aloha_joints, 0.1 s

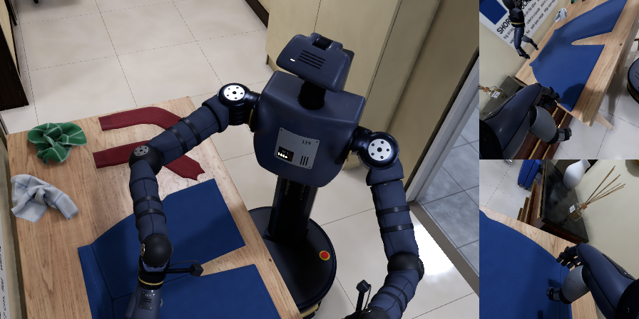R joints 81 29 -76 70 59 -65 22, 719 -163 892, 4 -14 -99, 95 32 0, 56, tips 15 11 124, 21 82 125, 4 82 125, -12 83 122, -27 85 109. L joints 52 33 -24 81 78 -98 -49, 581 225 883, 0 0 -100, -23 97 0, 56, tips 15 -12 124, 21 -82 125, 4 -82 125, -12 -83 122, -27 -84 109. Torso joints 595. Base. Camera 1088 164 2046, -63 -22 -74, -39 92 6
[0.909, 0.573, -0.423, 1.417, 1.356, -1.704, -0.856, 0.58, 0.015, -0.012, 0.124, 0.021, -0.082, 0.125, 0.004, -0.082, 0.125, -0.012, -0.083, 0.122, -0.027, -0.084, 0.109, 1.422, 0.498, -1.327, 1.218, 1.023, -1.132, 0.383, 0.58, 0.015, 0.011, 0.124, 0.021, 0.082, 0.125, 0.004, 0.082, 0.125, -0.012, 0.083, 0.122, -0.027, 0.085, 0.109, 0.595, 0.000, 0.000, 0.000]

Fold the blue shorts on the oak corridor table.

[0.959, 0.528, -0.461, 1.330, 1.383, -1.748, -0.984, 0.58, 0.015, -0.011, 0.124, 0.021, -0.082, 0.125, 0.004, -0.082, 0.125, -0.012, -0.083, 0.122, -0.027, -0.085, 0.109, 1.420, 0.487, -1.324, 1.157, 1.047, -1.091, 0.286, 0.58, 0.015, 0.011, 0.124, 0.021, 0.082, 0.126, 0.004, 0.082, 0.125, -0.012, 0.083, 0.122, -0.027, 0.085, 0.109, 0.595, 0.000, 0.000, 0.000]
